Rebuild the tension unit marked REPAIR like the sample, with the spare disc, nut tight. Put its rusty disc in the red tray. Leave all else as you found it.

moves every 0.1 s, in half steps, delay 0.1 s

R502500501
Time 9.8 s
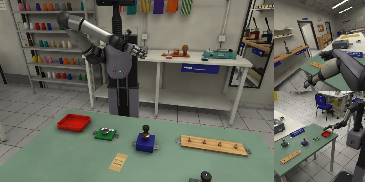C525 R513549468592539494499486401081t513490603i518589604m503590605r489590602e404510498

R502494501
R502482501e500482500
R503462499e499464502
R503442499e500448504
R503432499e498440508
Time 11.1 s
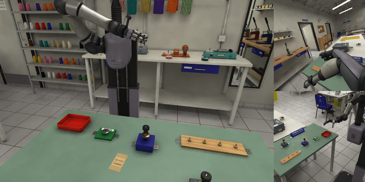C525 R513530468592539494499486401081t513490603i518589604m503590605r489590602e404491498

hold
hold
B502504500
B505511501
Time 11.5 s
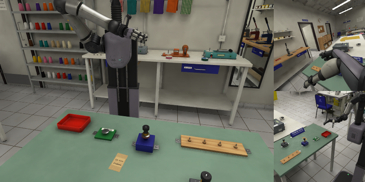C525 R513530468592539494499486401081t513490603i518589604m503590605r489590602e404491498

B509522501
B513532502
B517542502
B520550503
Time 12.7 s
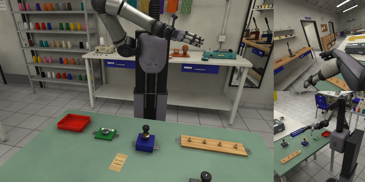C525 R574530439592539496502486401081t513490603i518589604m503590605r489590602e461491468

B521552503
B518544502
B515536502
B511526502
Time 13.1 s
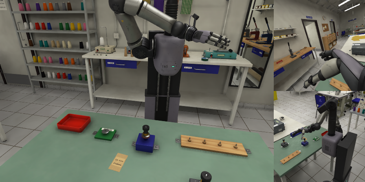C525 R594530430592539497502487401081t513490603i518589604m503590605r489590602e482491458

B507517501
hold
hold
hold
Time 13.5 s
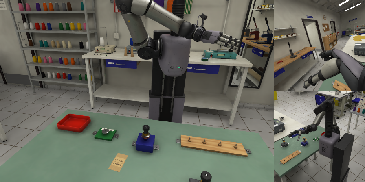C525 R600530427592539497503487401081t513490603i518589604m503590605r489590602e490491454

hold
hold
hold
hold
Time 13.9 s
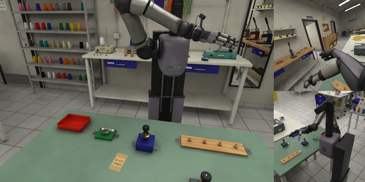C525 R599530428592539497503486401081t513490603i518589604m503590605r489590602e490491454

hold
hold
hold
Ri501500500r500491501
Rm501500500r500464495
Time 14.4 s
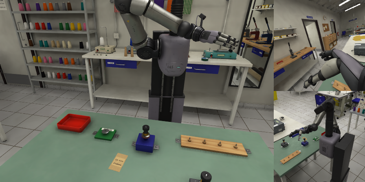C525 R599530428592539497503486401081t513490603i518589604m503590605r489590602e490491454

Ri502500500m502500500r502446473
Rr502457456
Rr502480460
hold
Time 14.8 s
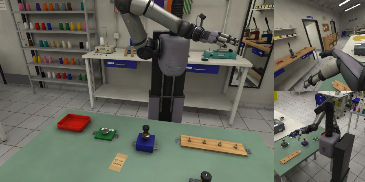C525 R600530428592539497503486401081t513490603i520589604m505590605r491537578e490491454

hold
R501500498t500501500i500499500m500499500r500500498
R501500491502504504500t500509501i500492501m500491500
R499500481506510510500t500509501m500488500
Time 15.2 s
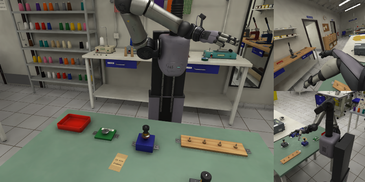C525 R600530428592539497503486401081t513490603i520588604m505589605r491533556e490491454

R497500466512518519500t500508501i500493501m500490500e516480525
R490502453517526526500t500506500i500495500e515484518
R483508446521530531500t500506501i500497500r500500499e512494503
R473514443525534533500t500518500i500492500m500493499r500500498e510502487
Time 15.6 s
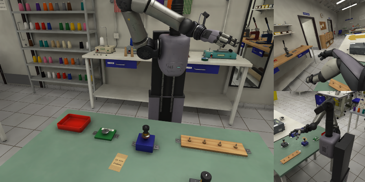C525 R599530424589546492496491400066t513500605i520579606m505578605r491534556e491488457

R462520441525534533500t500504500i500499500m500498500r500500499e508504486
R454526444526534536500t500496499m500501500
R444532445524534535500r500500501
R436538447524534535500
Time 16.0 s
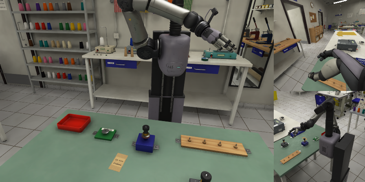C525 R593533414577562484479502402055t513508605i520576606m505575605r491534555e493489455

R427544446524536535500t500498500
R419550449524536535500
R409556450526536536500
R401562452526534536500
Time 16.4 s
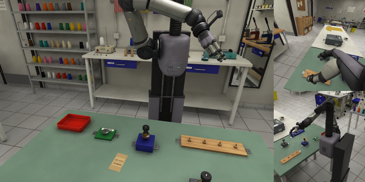C525 R582540406561577480460508409062t513502604i520577605m505577605r491534555e494489455

R391568453524534535500
R384572456524534535500
R380576461522534534500
R378576464520532533500
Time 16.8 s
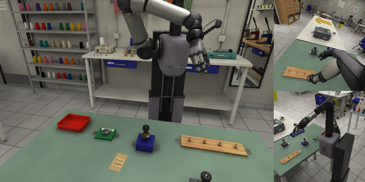C525 R565551398543589482443511419062t513502604i520577605m505577605r491534556e492490452

R376578468521530531500
R375580469520530530500
R374580471519528527500
R373580473519528527500
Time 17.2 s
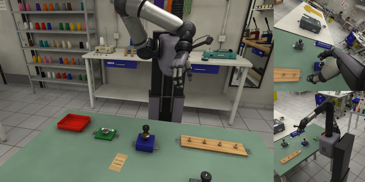C525 R546563393525596487429509430062t513502604i520577605m505577605r491534556e489494450

R373580476517526526500
R377580478516524525500e489524480
R388572482515520522500e492520482
R402562485512518519500
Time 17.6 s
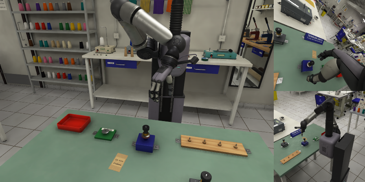C525 R525575389510599494419505442062t513502604i520577605m505577605r491534556e486498447

R425546489510514515500
R448532493506510510500
R471518497
hold
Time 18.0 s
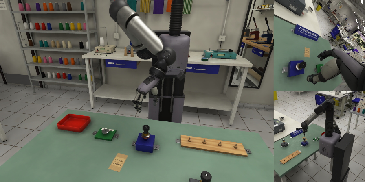C525 R512584387501600500414501449062t513502604i520577605m505577605r491534556e485500444

R497502501
hold
hold
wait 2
R505498503
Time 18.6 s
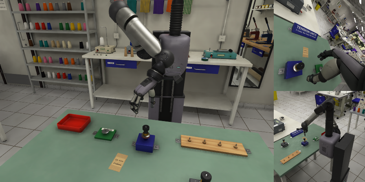C525 R510585386500600500413500450062t513502604i520577605m505577605r491534556e485501444

hold
hold
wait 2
R503498499500522500500
R503498499500548500500
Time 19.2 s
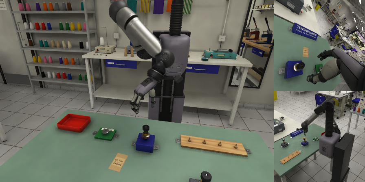C525 R510585387500600500413500450062t513502604i520577605m505577605r491534556e485501444

R503498499500584500500
R503498499500614500500
R503498502502634501500
R503500502502642501500
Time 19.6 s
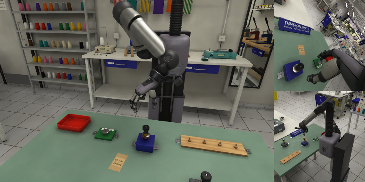C525 R510585386501600500402501482062t513502604i520577605m505577605r491534556e490502439

R503500502502644501500
R503498502500644500500
R503498502500646500500
R503498502500646500500
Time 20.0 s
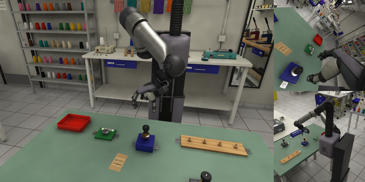C525 R510585386500600500417500555062t513502604i520577605m505577605r491534556e497508431

R503498502502646501500
R502498501502646501500
R502498501502646501500e439536506
R501498503500646500500e405544521
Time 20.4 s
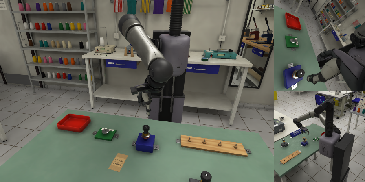C525 R510585386500600500479500598062t513502604i520577605m505577605r491534556e495514428

R501498503500646500500e380552540
R501498503500646500500e369560556
R501498503501648498500e373552572
R501496503501648498500
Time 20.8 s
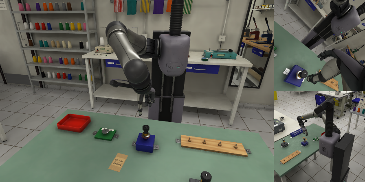C525 R510586386500600499553501585062t513502604i520577605m505577605r491534556e479521432

R502494501501648498500
R503494502501646498500e420496599
R505496503501636498500
R506498501501620498500
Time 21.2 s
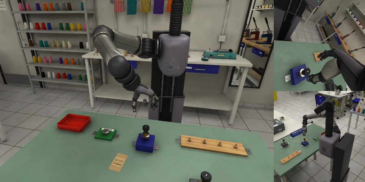C525 R510585386499600499597501523062t513502604i520577605m505577605r491534556e464524446

R509510496499596497500
R512526486499574497500
R515546481499560497500
R516562477500552500500
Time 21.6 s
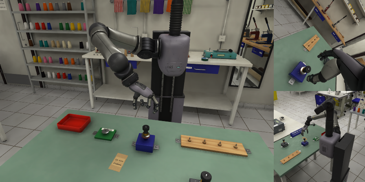C525 R510587386500600500594500466062t513502604i520577605m505577605r491534556e458522455

R515574478500546500500
R513578482500538500500
R510568490500526500500
R506552494
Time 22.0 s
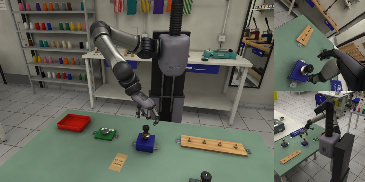C525 R512597383500600500582500443062t513502604i520577605m505577605r491534556e461521452

R504530498
hold
hold
hold
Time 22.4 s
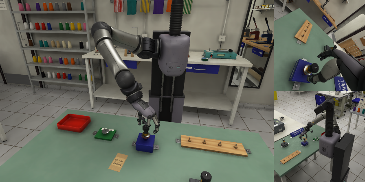C525 R513604382500600500579500438062t513502604i520577605m505577605r491534556e462521449

hold
R500502504t500505500i500497500m500496500
R497504505i500496500m500495500
R494504506t500505500i500496500m500495500
R494502503t500505500i500496500m500495500
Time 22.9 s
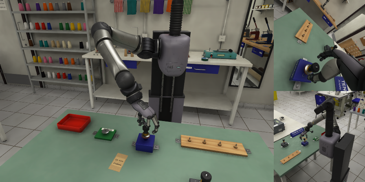C525 R513604382500600500579500438055t513506604i520574605m505573605r491534556e462522449

R496502502t500505500i500496500m500495500
R499500502i500496500m500495500
Rt500504500i500495500m500495500
Rt500504500i500495500m500495500
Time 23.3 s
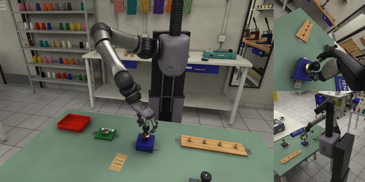C525 R512605382500600500579500438045t513511604i520569605m505567605r491534556e461522450

Rt500504500i500495500m500495500
Rt500504500i500495500m500495500
Rt500504500i500495500m500495500
Rt500504500i500495500m500495500
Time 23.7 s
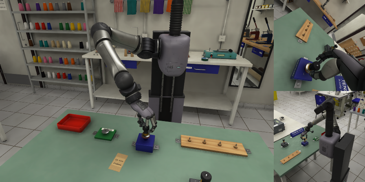C525 R512605382500600500579500438034t513515604i520563605m505561605r491534556e461522450

Rt500504500i500494500m500495500
Rt500504500i500494500m500495500
R502498501500492500500t500504500i500494500m500495500
R502498501500480500500t500504500i500494500m500499500
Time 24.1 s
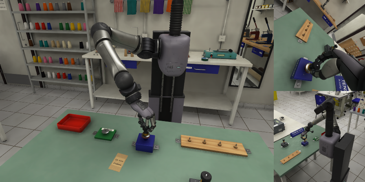C525 R512605382500600500579500438024t513520605i520556606m505556605r491534556e461522450

R501500503500462500500t500504499i500497499m500498499
R501500503500442500500t501515496i499493497m500493497r500500498
R500500500500412500500t501520494i499490497m500490496
R502498501500384500500i499490497r500500497
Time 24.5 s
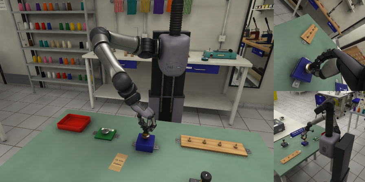C525 R512605382500600500590501455020t513522604i520554605m505555605r491534555e460527449

R502498501500364500500i498489497m500489496
R502498501499354497500t501520493i497488496m500488495r500500498
R502498501499350497500t501523491i497486495m499487494r500500498
R502498501501350498500t502526490i498485495m499486494r500500498
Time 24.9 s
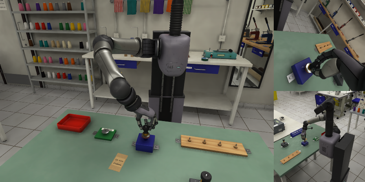C525 R512605382499600500597501523019t514523604i520554605m505554605r491534552e465535440

R502498501501350498500r500500498
R503498502500350500500r500501498
R503498502500350500500r500501498
R503498502502350501500
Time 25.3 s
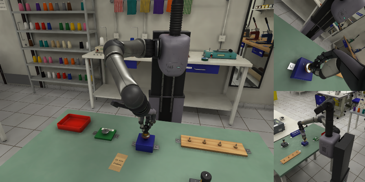C525 R512605382500600499552501585018t514523604i521554605m505554605r491534549e478538428

R503498502502350501500
R502498501502350501500r500501499
R502498501502350501500
R502498501499350502500
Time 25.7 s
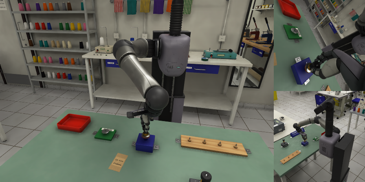C525 R512605382501600500476500597018t514523604i521553605m505554605r491535548e489537422

R502498501499348502500
R502498501499348502500
R502498501500350500500
R502498501500350500500
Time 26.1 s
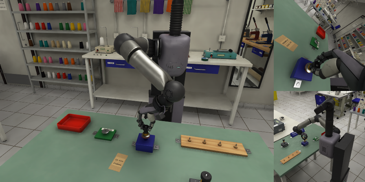C525 R512605382500600500414500551018t514523604i521553605m505554605r491536548e491531423

R502498501500350500500
R502498501500350500500
R503498502502350501500
R503498502502352501500
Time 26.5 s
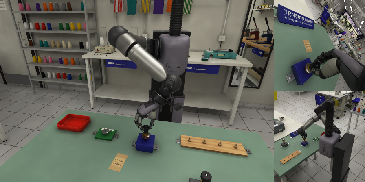C525 R511605382501600500403500474018t514523604i521553605m505554605r491536548e484525428

R503498502500352500500
R503498502500350500500e406502582
R503498502500350500500
R503498502499354502500
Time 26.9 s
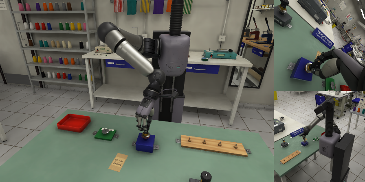C525 R512605382501600501450501413018t514523604i521553605m505554605r491536548e472521439

R503498502497376501500
R503498502497402501500
R502498501498440499500
R502498501498468499500
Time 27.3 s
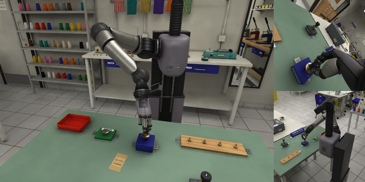C525 R512605382500600500513500401018t514523604i521553605m504554605r491536548e462522449

hold
Rt501526490i496485494r500501499
hold
hold
Rt501517494i499490496m500491496
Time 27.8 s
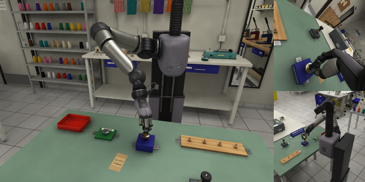C525 R512605382500600500522500402018t513523604i519554605m504554605r491536547e461522451

Rt500506499i500496499m500497499
Rt500499500i500501500m500501500
R502498501t500498500i500502500m500502500
Rt500497500i500503500m500503500
Rt500496500i500504500m500504500
Rt500494500i500508500m501507500r500499504
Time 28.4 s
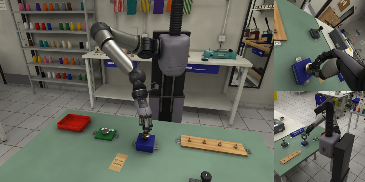C525 R512605382500600500522500402025t513520604i520557605m504557605r491537547e461522451

Rt500496500i500505500m501505500
Rt500498500r500499504
Rr500499504
R502498501500504500500r500499504
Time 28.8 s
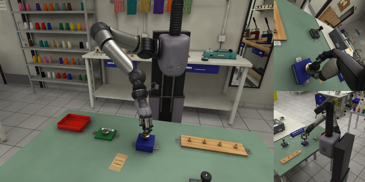C525 R512604382500600500522500402035t513515604i520563606m505562605r491535551e461522451

R502498501500522500500r500499504e498512496
R502498501502548501500
R502500501502584501500
R502500501499616502500
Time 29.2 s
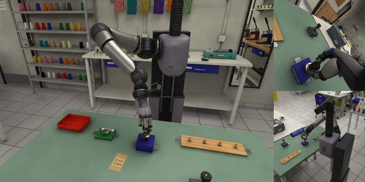C525 R511605382500600501509501400035t513515604i520563606m505563605r491534555e461523450

R503498499499636502500t500501500
R504498500497646501500e584498414
R503496499497650501500
R503498502499652502500
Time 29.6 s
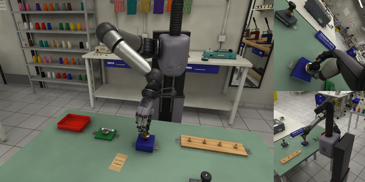C525 R512605382501600501443501418034t513516604i520563606m505563605r491534556e469522440

R502498504499652502500
R504498505501652503500
R505498503501652503500
R505498503501652503500
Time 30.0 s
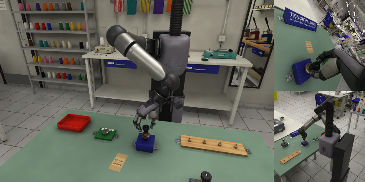C525 R511605382501600500401501485034t513516604i520563606m505563605r491534556e483524429

R503498502499652502500
R502498504500650500500
R502498504500650500500e523538481
R502498504500650500500
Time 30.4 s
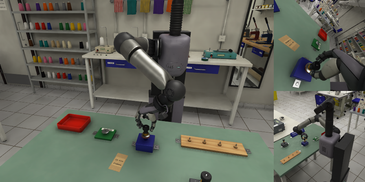C525 R512605382500600500421500561034t513516604i520563606m505563605r491534556e491530423

R502498501500652500500
R502498501500652500500
R502498501500652500500
R502498501500652500500
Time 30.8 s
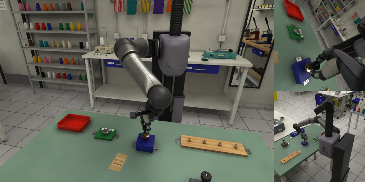C525 R512605382500600499489501599034t513516604i520563606m505563605r491534556e490536422

R501498503502652501500
R501496503503652499500
R502496501501652498500
R502496501501652498500
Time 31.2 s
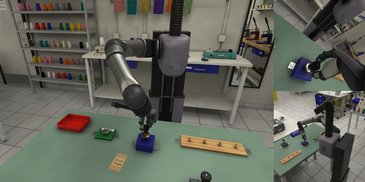C525 R512605382500600499564501577034t513516604i520563606m505563605r491534556e480537427

R503496502500652500500
R502496504501652498500
R502496504501652498500
R503496502499648497500
